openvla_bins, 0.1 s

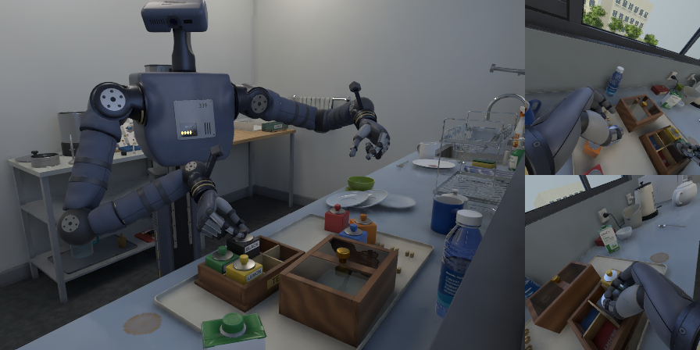R -49 129 796, 79 59 -15, -35 24 -90, 6, tips 16 31 124, 16 58 125, 7 45 63, -10 43 56, -22 41 51. L 260 -55 929, -58 71 -41, -71 -18 68, 18, tips 15 -24 125, 15 -70 126, 6 -43 74, -10 -40 66, -21 -39 60. Base. Camera 431, 0 -97 -26

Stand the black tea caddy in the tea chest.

128 130 128 128 128 128 0 128 128 128 128 128 128 128 128 128 128 128 128 128 128 128 128 128 128 128 128 128 48 128 128 128 128 128 128 128 128 128 128 128 128 128 128 128 128 128 128
